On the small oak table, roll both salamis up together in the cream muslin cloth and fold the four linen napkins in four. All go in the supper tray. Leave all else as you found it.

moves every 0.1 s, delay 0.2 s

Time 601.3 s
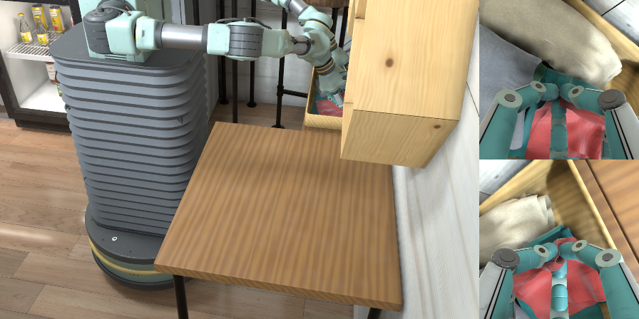C538 R585699570552585498419549469003t500490645i508503644m492504644e500626530 L591699596548585480561451438002t500509645i508496644m493495644e523635666

R502505498500500502500 L502506499500500501500
R501505499 L502505499500500501500
R500504499
hold
hold
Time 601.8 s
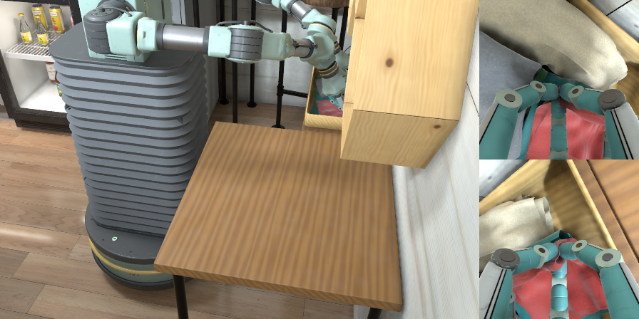C538 R587702569550586498418548469003t500490645i508503644m492504644e500629533 L592702596547586480562452438002t500509645i508496644m493495644e523636663

R498498500
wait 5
Lm511507493
R499497499t500506497i491496496m508495496 L499498499t500494497i492504496m508505496
Rt500499500i500501500m499500500 Lt500502500i500499500m499500500
R500497499t500494501i505504502m494503502 L500497499t500507502i506496503m494497503
Rt500492502i508506503m492505503 Lt500509502i508495503m492496503
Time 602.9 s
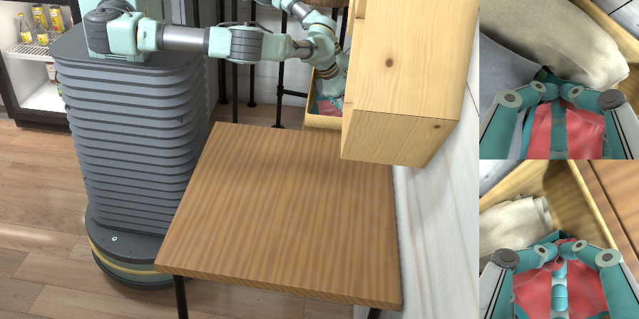C538 R587703569550586498418547469003t500490645i508503644m492504644e500630533 L592703596546586480562452438002t500509645i508496644m493495644e523637662

R500497499t500491502i509506503m491506503 L500497500t500509501i509495502m491495502
Rt500495501i506504501m494504501 L500497500t500505501i505497501m494497501
R500496499t500496500i504503500m496503500 L501496500t500504500i504498500m495497500
R500496499t500497500i503502500m497501500 L501496499t500503500i503498500m496498500
R501496499t500496500i504502500m496502500 L501496499t500504500i504498500m496498500
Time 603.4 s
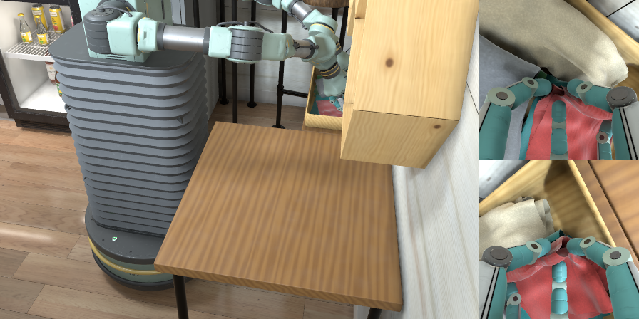C538 R587702569550586498418547469023t500480647i516509647m484510647e501630534 L593703596546586480562452438022t500519646i516491647m484491647e523636662

R501496498500500499500t500496500 L501496499500500499500i503498500
R501496498t500496500i504502500m496502500 L502496500t500504500i504498500m497498500
R501496498t500497500m497502500 L502496500t500504500i503498500m497498500
R501496498500500499500t500496500i504502500m496502500 L502496500500500499500t500504500i504498500m496498500
R501496499i503502500m497502500 L502496499t500503500i503498500m497498500
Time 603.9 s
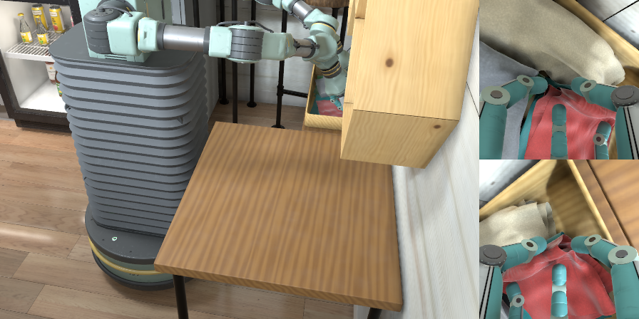C538 R589701569551586498418548469034t500475647i521512647m479512647e501630534 L594702596547586480562452438033t500525647i521488647m479488647e523636662

R501496498500500498500t500497500i503502500m497502500 L502495499500500499500t500503500i503498500m497498500
R502495498t500498500 L503495499500500499500
R501496498
L500497500500500499500
L499498500
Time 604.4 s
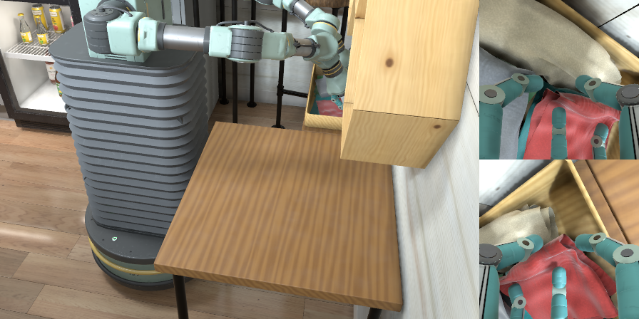C538 R590700568552585498419549469043t500471647i525515647m475515647e501630534 L596700596548586480561451438042t500529647i525485647m475485647e523636661

hold
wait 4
R497498499
hold
hold
hold
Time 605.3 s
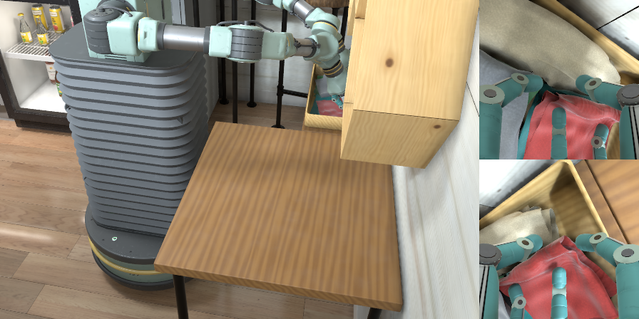C538 R590700568552585498419549469044t500470647i526515647m474515647e501630534 L596700596548585480561451438043t500530647i525485647m474485647e523636661

hold
R498496499499500498500 L498496500500500498500
R497494500499500495500 L498494500499500495500
R497492500499500494500 L497492500499500494500
R496492500499500494500 L497491500498500494500
R496492500499500495500 L496491500499500495500
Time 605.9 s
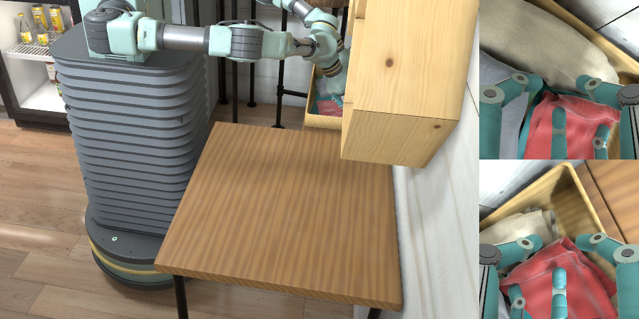C538 R590699568555584497420551469044t500470647i526515647m474515647e501629533 L596699596551584480560449438043t500530647i526485647m474485647e523636662

R496491499499500495500 L497491500499499495500
R496491499 L496491500
R496491499 L496492500
R494492500 L495492501500500499500
R491492501i501500500 L492492502t500501500i501500500m499500500
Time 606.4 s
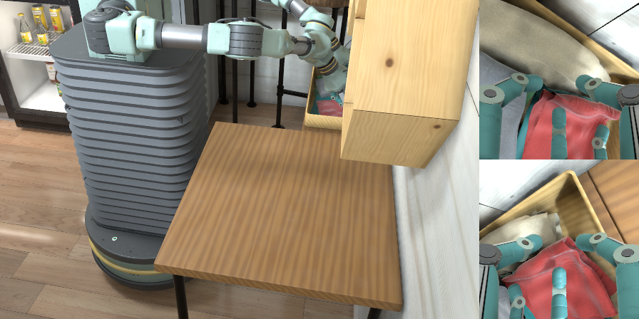C538 R589696568560580496424556468044t500470647i526515647m474515647e500626530 L595696596556580479557444440043t500530647i526485647m474485647e523635665

R487491502 L488491504
R483491502500501501500t500499500m499500500 L484491505500500501500
R479491503501500502500 L480491506500500502500
R477492504501500503500i501501500m499501500 L478491507501500503500t500501500i501499500m499499500
R475491504501500503500t500499500 L476491508501500503500
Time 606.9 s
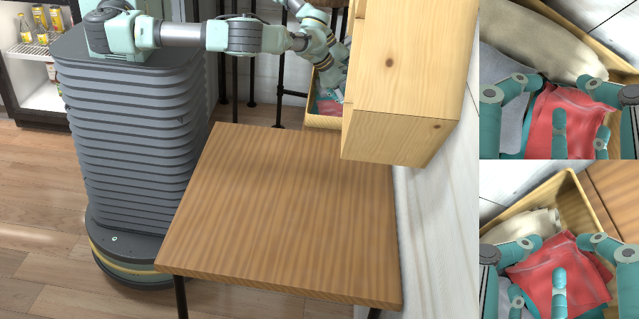C538 R585693569560580496423556468045t500470647i526515647m474515647e500622528 L592694597556580479557444440045t500531647i526485647m474485647e522633669

R474492505501500503500t500499500m499501500 L475491508501500503500t500501500i501499500
R474492504500500503500t500499500 L475492509501500503500
R476492505500500503500t500498500i501501500m498501500 L477491509501501504500t500502500i502499500m498499500
R477491504500500504500 L478490509501500503500
R478491504501500504500t500497500i503502500m497501500 L479489509501500503500t500503500i503498500m497498500
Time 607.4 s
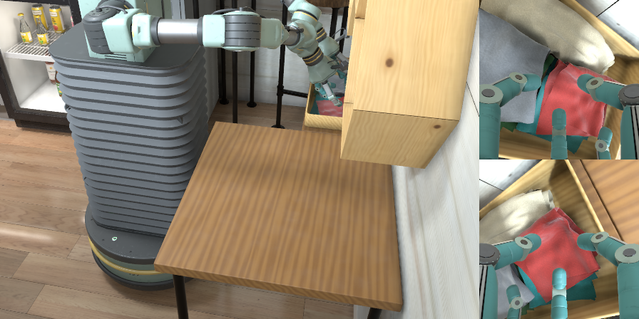C538 R577691571557582497422554469047t500469647i527516647m473516647e498617524 L583691600553582479559447439047t500532647i527484647m473484647e521630675

R479491503501500504500 L480492509501500504500i502499500
R480492503501500505500t500497500i503502500m497502500 L481492510502500504500t500503500i503498500m497498500
R480492503500500505500t500497500i503501500m497502500 L482493511502500505500t500503500
R480491504500500506500t500497500i503502500 L481492512502500505500t500503500i503498500m497498500
R479492504500500506500t500496500i504502500m497502500 L482491512502500506500t500504500i503498500m497498500
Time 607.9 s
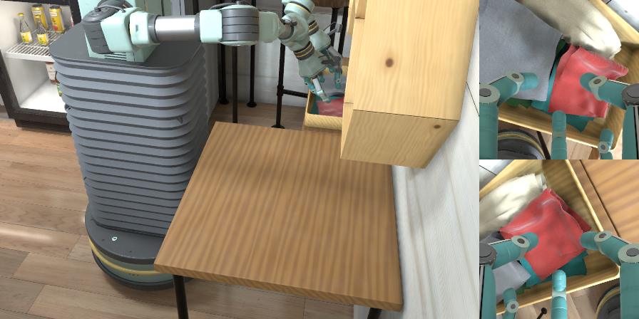C538 R567688573552585498418549469055t500465647i531518647m469518647e497613521 L575688605548585481561451438055t500535647i531482647m469482647e520626680

R480491504500500506500 L481491512503500506500i503498500
R480492503500500507500t500495500i504503500m495503500 L482492513503500506500t500505500i505497500m495498500
R481492502500500507500t500496500 L483492512503500506500i504498500
R486494501 L488494509
R492496500 L493496505501500503500
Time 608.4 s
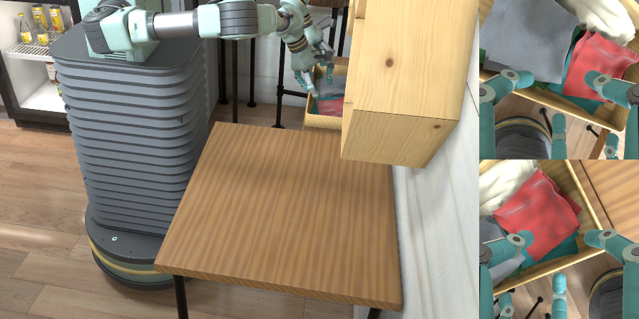C538 R560685575545589498415543469064t500460647i535520647m466520647e496608521 L568685610542589483565458437064t500540647i535480647m466480647e518622685

hold
hold
hold
hold
hold
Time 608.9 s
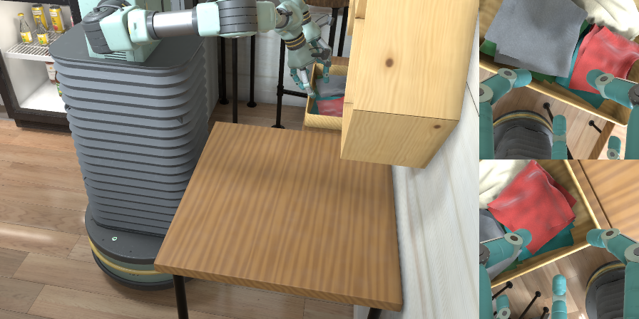C538 R557684575541591498413539469070t500457647i537522647m463522647e496607521 L565684613538591485566461436069t500543647i537479647m463479647e517621686

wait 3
R496497498500500501500t500499500i502500500m499500500 L496497500t500502500i501499500m499499500
R493496496t500497500i503501500m498501500 L493496501501500501500t500503500i503499500m498498500
R489494493501500502500 L490494502501500502500
R486493492501500502500t500496500i503502500m497502500 L488493503501500503500t500503500i503498500m497498500
R484493491501500503500t500497500i503502500m497502500 L486492503501500503500t500503500i503498500m497498500
R482493491500500503500t500497500i503502500m497502500 L485492503501500503500t500504500i503498500m497498500
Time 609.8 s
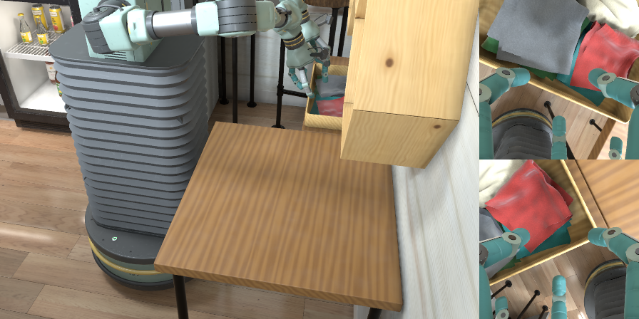C538 R555683574540592498413538469074t500455647i539522647m461522647e495606519 L564683613537592485567463436074t500545647i539478647m461478647e517620687

R482492489500500504500t500496500i504502500m496502500 L484492504501500503500t500505500i504498500m496498500
R480491489500500504500 L484492504501500503500i503498500
R480491488500500504500t500494500i505503500m495503500 L483491505501500503500t500505500i505497500m495497500
R478492488500500503500t500496500 L482491504502500503500i503498500
R477492487500500503500t500493500i506504500m493504500 L480491504502500503500t500507500i506496500m494496500
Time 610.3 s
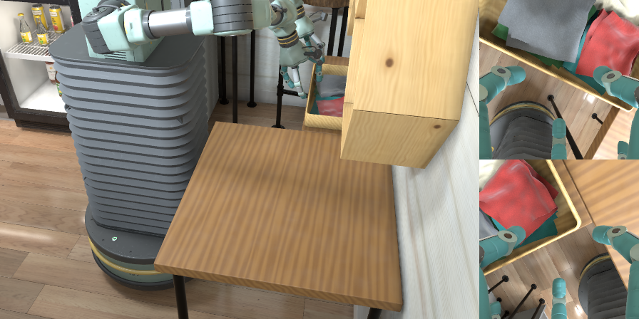C538 R548681570536593499411534469084t500450647i543525647m457525647e493603514 L558681615533593486568466435084t500551647i544475647m457475647e516618689

R477491486500500503500t500497500i503502500m496502500 L480491504502500503500t500504500i503498500m496498500
R476491486500500504500t500492500i507504500m493504500 L480491505502500503500t500508500i507496500m493496500
R476492486499500504500t500496500i504502500m497502500 L481492505502500503500t500503500i504498500m496498500
R476492486t500490500i509505500m492505500 L480492505502500503500t500509500i508495500m492495500
R477492486499500503500t500497500i503502500m497502500 L480492505502500503500t500502500i503498500m497499500
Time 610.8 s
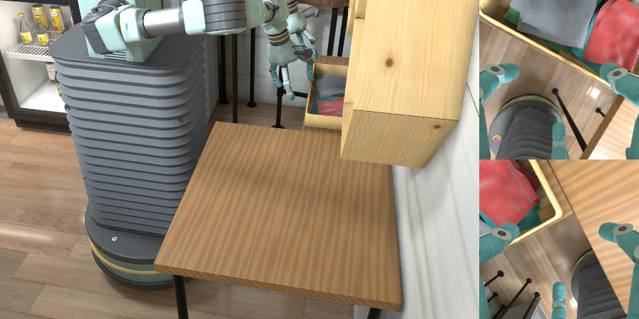C538 R539678565531595499410529469101t500441647i550529647m449529647e489600508 L550678617529595489570471434101t500559647i550471647m449471647e515615691

R477493486499500503500t500490500i509505500m491505500 L480492505t500510500i509495500m491495500
R477493486499500503500t500498500i502501499m498501499 L481493504502500502500t500502500i502499500m498499500
R478493486499500503500t500491499i509505499m491505499 L482493504502500502500t500510499i509495499m492495499
R479494487499501503500t500498499i502501499m498501499 L483494504503500502500t500502499i502499499m498499499
R481494488t500490500i509505500m491505500 L484494504t500510499i509495499m491495499
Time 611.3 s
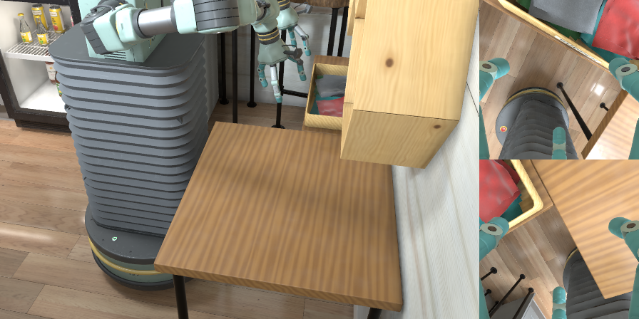C538 R530675560528596497408525469119t500432647i558534647m442534647e485596502 L543675619526596491570475434119t500567647i558466647m442466647e513612693

R482495489498500502500t500498500i501501500m499501500 L484495504502499501500t500502500i501499500m498499500
R484495490t500491500i508504500m492505500 L486495503502499501500t500509500i508495500m492495500
R485496492498500502500t500493500i506503500m494504500 L488495502t500507500i506496500m494496500
R490497495 L492496501501500501500i506497500
R494498497m498501500
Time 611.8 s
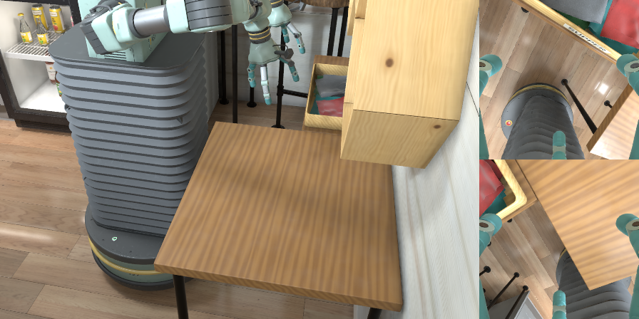C538 R522673555525597495408522469139t500422647i567539647m433539647e481594497 L537673621525597494571478434139t500577646i567461647m433461647e512610694

hold
L499499500
hold
hold
hold
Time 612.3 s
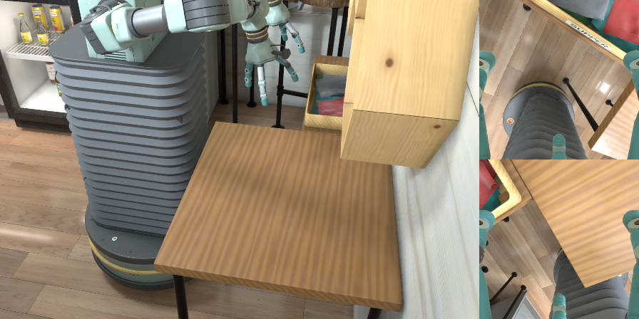C538 R520673554524597495407521469142t500417647i571541647m429541647e480593496 L535673622524597495572479433142t500582646i571459646m429459647e512610694

hold
hold
hold
hold
hold
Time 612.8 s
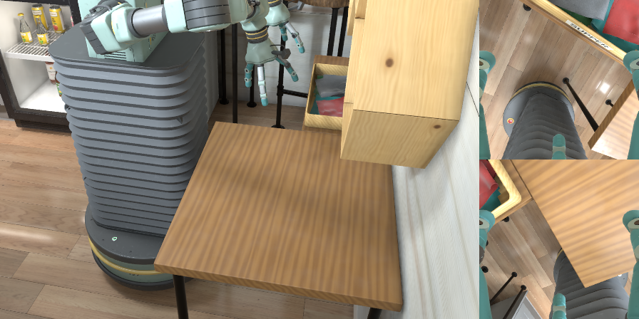C538 R520673554523597495407521469142t500417647i571541647m429541647e480593496 L535673622524597495572479433142t500582646i571459646m429459647e512610694

done
